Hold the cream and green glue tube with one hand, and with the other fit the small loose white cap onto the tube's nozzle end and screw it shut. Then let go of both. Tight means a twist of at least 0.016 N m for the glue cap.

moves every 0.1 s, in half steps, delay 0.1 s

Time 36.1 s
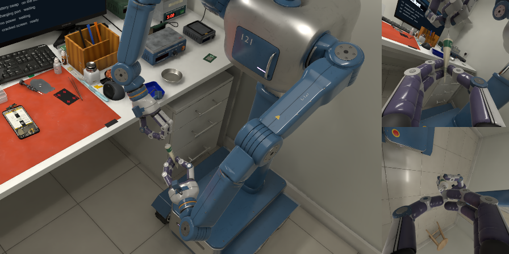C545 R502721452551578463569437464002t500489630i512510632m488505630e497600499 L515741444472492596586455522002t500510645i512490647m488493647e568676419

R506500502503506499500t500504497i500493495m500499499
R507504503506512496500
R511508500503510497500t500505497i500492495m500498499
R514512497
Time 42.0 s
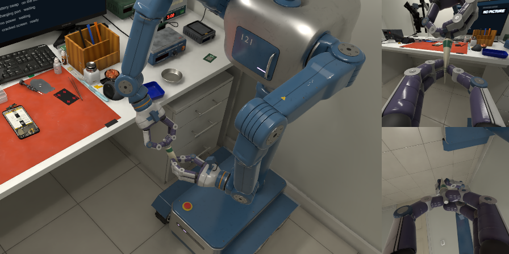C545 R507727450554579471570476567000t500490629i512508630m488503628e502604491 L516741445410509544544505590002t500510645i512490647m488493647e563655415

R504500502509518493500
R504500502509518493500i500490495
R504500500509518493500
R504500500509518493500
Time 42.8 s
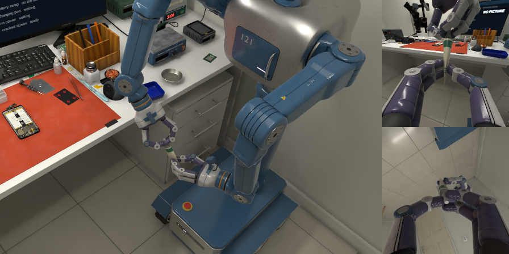C545 R507727450555578469581460542000t500491628i512508630m488501627e500605491 L516741445410509544544505590002t500510645i512490647m488493647e563655415

R504500500509518493500t500506497m500498499
R504500500509518493500
R504500502509518493500
R506500502509518493500
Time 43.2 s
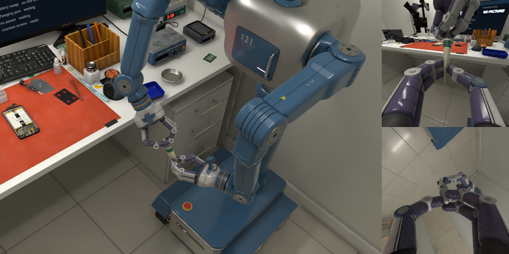C545 R507727450554577467584453527000t500491629i512508630m488501627e500605492 L516741445410509544544505590002t500510645i512490647m488493647e563655415

R506500502509518493500
R504500502509516495500
R504500502506510496500
hold
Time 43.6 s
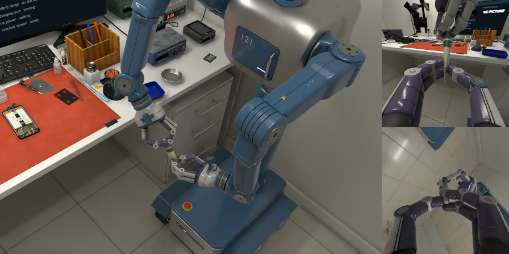C545 R507727450554577466584447513000t500491629i512508630m488501627e499605492 L516741445410508544544505590002t500510645i512490647m488493647e563655415

hold
Rt500505498i500493496m500499500
Rt500502499i500497499
Rt500499500i500501500m500501500
Rt500497500i500503500m500503500
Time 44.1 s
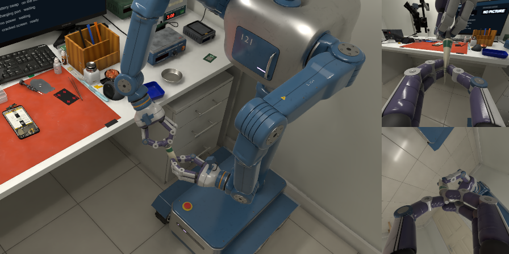C545 R507727450554577466584447513000t500491629i512508630m488501628e499605492 L516741445410509544544505590002t500510645i512490647m488493647e563655415

Rt500495501i500505500m500506500
Rt500487500i500512500m500515501 Li500513494m500511495
Rt500488500i500512500m500515502
Rt500493500i500507500m500512502 L503498503
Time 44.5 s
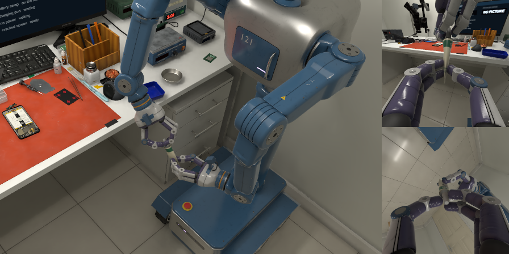C545 R507727450554577466584447513009t500485629i512514630m488507628e499605492 L516741445410508544544505590002t500510645i512490647m488493647e563655415

Rt500499500i500502500m500507502
Ri500499500
R504498502497496503500
R506498502485480511500
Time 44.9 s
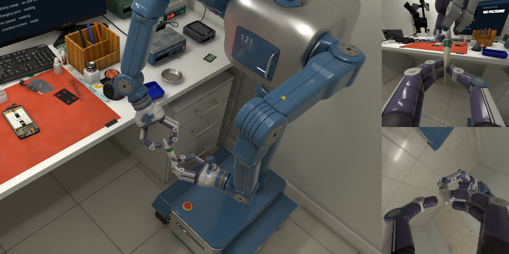C545 R507727450554577466584447513025t500478629i512521630m488519630e499605492 L516741445410508544544505590002t500510645i512490647m488493647e563655415

R507496505473460519500
R507496505463444526500
R507498505457434532500
R507498505453430535500
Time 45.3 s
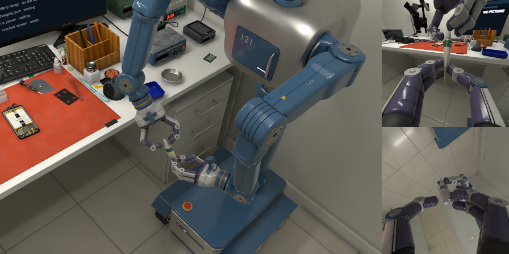C545 R507727450553578467582463543024t500479629i512520630m488520630e500604492 L516741445410508544544505590002t500510645i512490647m488493647e563655415

R507496505454428533500
R507498505456428534500
R504498506456428534500
R507496505456428534500
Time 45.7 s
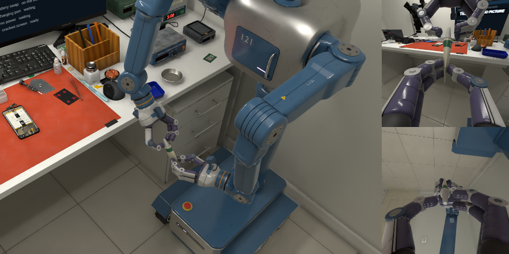C545 R507727451550580467551503586024t500479629i512520630m488520630e502603491 L516741445410508544544505590002t500510645i512490647m488493647e563655415

R507496505457428532500
R507498505465438527500 L503498503
R507498505474452522500
R507498505481468516500
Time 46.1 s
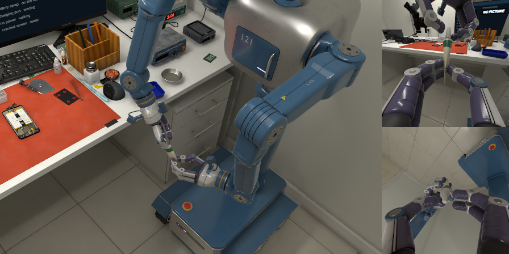C545 R508727451548582468499537593024t500479629i512520630m488520630e504602491 L516741445410508544544505590002t500510645i512490647m488493647e563655415

R505498504487480510500
R506498502494490504500
hold
R506500502498500499500
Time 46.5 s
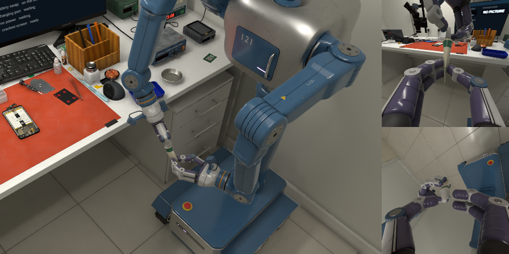C545 R508727452547582468479545587024t500479629i512520630m488520630e505601491 L516741445410508544544505590002t500510645i512490647m488493647e563655415

hold
R504498502
hold
Rt500505500i500495500m500495500
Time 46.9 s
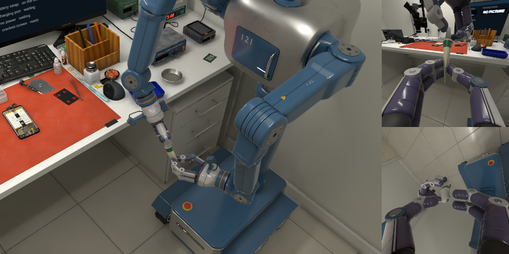C545 R508727452547582468479546586024t500479629i512520630m488520630e505601491 L516741445410508544544505590002t500510645i512490647m488493647e563655415

R506496502
R506494502m500495500
R506494502t500503500i500495500m500495500
Ri500495500m500495500
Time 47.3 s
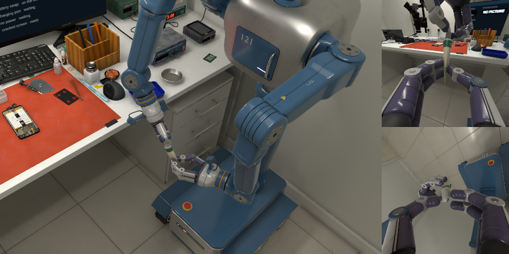C545 R508726452547582468479546586015t500483629i512516630m488515630e505601491 L516741445410508544544505590002t500510645i512490647m488493647e563655415

Rt500503500m500495500
Rt500503500i500495500m500495500
Rt500504500i500495500m500495500
Rt500504500i500495500m500495500
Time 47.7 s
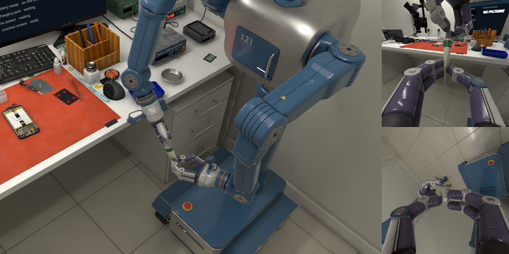C545 R508726452547582468479546586007t500486629i512511630m488510631e505600491 L516741445410508544544505590002t500510645i512490647m488493647e563655415

Rt500504500i500500501m500496500
Rt500501499i500499499m500500499
Rt500502497i500496497m500499498
Rt500504496i500493496m500498497
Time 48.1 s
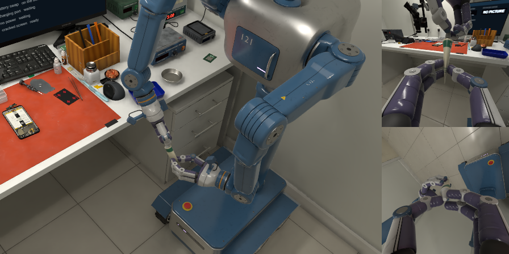C545 R508726452547582468479546586002t500489630i512510631m488505630e505600491 L516741445410508544544505590002t500510645i512490647m488493647e563655415

Rm500497498
Rt500506497m500497499
Rt500507496i500492496m500497499
R506498502503508497500t500508496i500491496m500497499
R506498500509516495500i500491495
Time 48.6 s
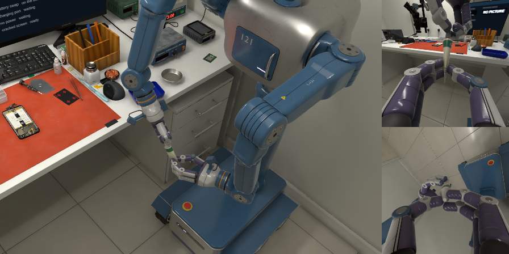C545 R508726452547582468479546586000t500489629i512510631m488502628e505600491 L516741445410508544544505590002t500510645i512490647m488493647e563655415

R506498500509518493500t500508495i500489494m500498499
R506498500510518491500t500508495m500498500
R506498500510520491500
R506498500509518493500
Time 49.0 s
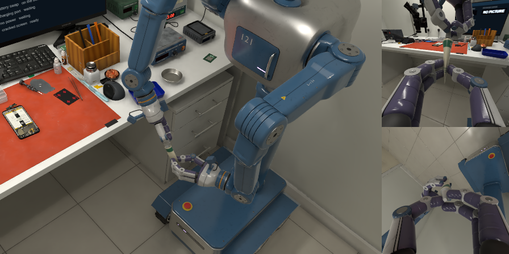C545 R508726452547582468493540591000t500489629i512510631m488500627e505600491 L516741445410508544544505590002t500510645i512490647m488493647e563655415

R506498500509518493500
R506498500510518491500 Li500512495m500511494
R504500500512520492500
R504500502511520494500
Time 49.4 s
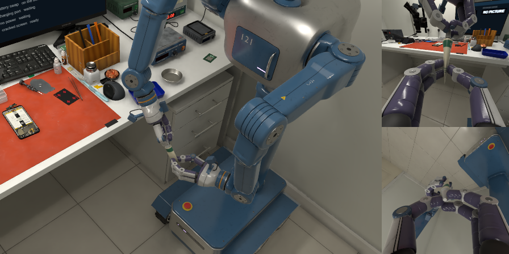C545 R508726451547582468508532594000t500489629i512510631m488500627e506600491 L516741445410508544544505590002t500510645i512490647m488493646e563655415

R506498502509518493500
R506498500509518493500
R506498500509518493500
R504498500510520491500
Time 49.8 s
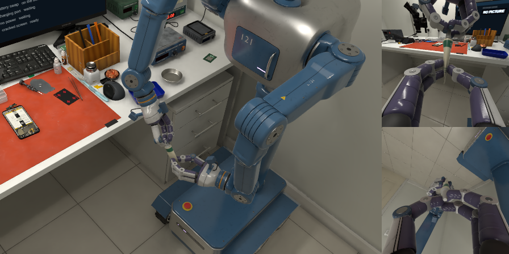C545 R508726451547582468523524594000t500489629i512510631m488500627e506600491 L516741445410508544544505590002t500510645i512490647m488493646e563655415

R504498500510520491500
R506500500509518493500
R506498500509518493500
R506498500510520491500
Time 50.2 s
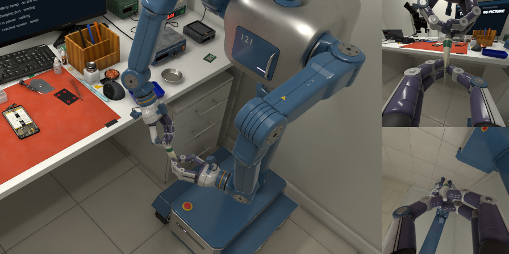C545 R508726451547582468538514591000t500489629i512510631m488500627e506600491 L516741445410508544544505590002t500510645i512490647m488493646e563655415

R504498500509518493500
R504500502509518493500
R504500502509518493500
R506498500512520492500
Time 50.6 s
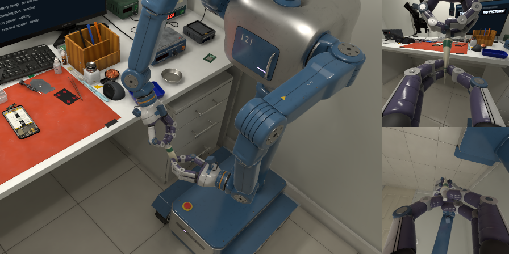C545 R508726451547582468551505586000t500489629i512510631m488500627e506600491 L516741445410508544544505590002t500510645i512490647m488493646e563655415

R506498500512520492500
R506498500509518493500
R504500500509518493500i500488493
R504500502509518493500
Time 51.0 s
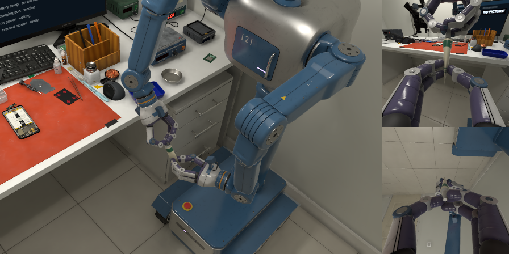C545 R508725450547582468563494577000t500489629i512510631m488500627e506600490 L516741445410508544544505590002t500510645i512490647m488493646e563655415

R504500502509518493500
R506498500510520491500
R506498500510520491500
R504498502509518493500
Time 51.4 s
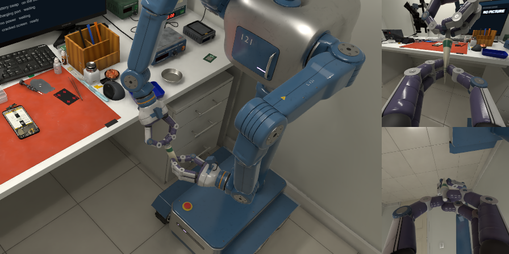C545 R507726450547582468573485567000t500489629i512510631m488500627e506600490 L516741445410508544544505590002t500510645i512490647m488493646e563655415

R504500502509518493500
R504500500509518493500
R506498500511520494500
R506498500511520494500
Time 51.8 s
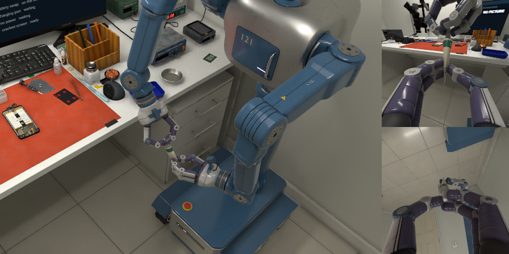C545 R507726450547582468580476555000t500489629i512510631m488500627e506601491 L516741445410508544544505590002t500510645i512490647m488493646e563655415

R506500502510518491500
R504500502510518491500
R504500502509518493500
R504500500509518493500
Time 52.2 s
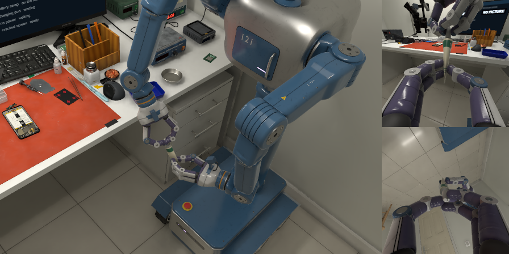C545 R507726450547582468585467540000t500489629i512510631m488500627e506601490 L516741445410508544544505590002t500510645i512490647m488493646e563655415

R504498500509520493500
R506498502510520491500
R506500502510518491500
R504500502509518493500
